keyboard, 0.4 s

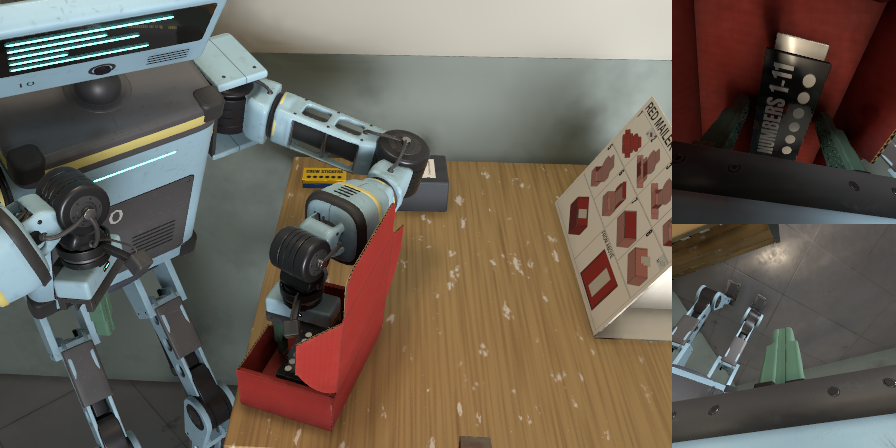R -335 719 779, 1 100 -2, -14 -2 -99, 0. L -61 891 894, 0 100 1, -93 0 37, 72. Base. Camera 917, -1 58 82, 100 1 0

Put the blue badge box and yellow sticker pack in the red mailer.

R> z3 L> r74 w4
